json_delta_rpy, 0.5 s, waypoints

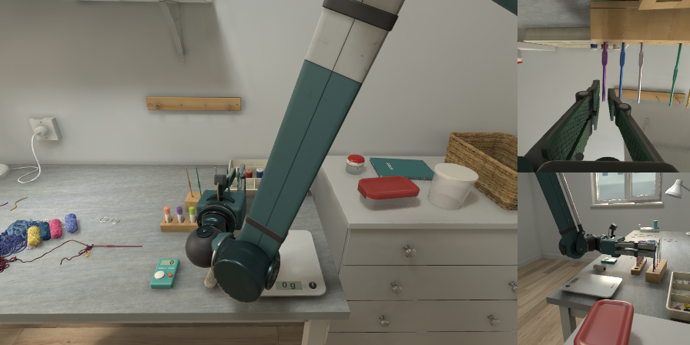R 8 -927 142, -81 -58 0, 58 -81 0, 16. Camera 500 -370 560, -64 -60 -48, -69 72 1

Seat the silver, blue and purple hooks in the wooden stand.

{"arm": {"position": {"x": 7.6, "y": 4.3, "z": 0.5}}}
